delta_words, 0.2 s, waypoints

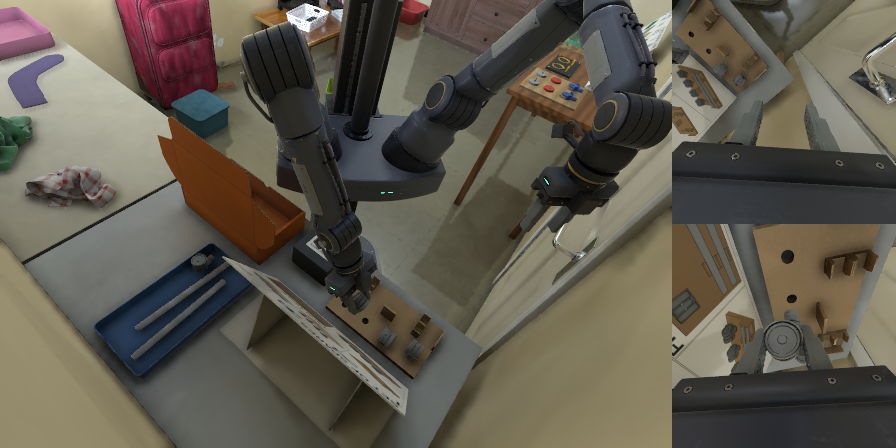R 155 752 411, 34 93 -17, 66 -11 74, 38. L 443 465 436, 0 100 0, 100 0 9, 46. Base. Camera 868, 10 76 64, 99 -13 0

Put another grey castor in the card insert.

R right 33 down 35 near 9 tipnear 7 ccw 10 tipright 1 close 9 L right 0 B500500500
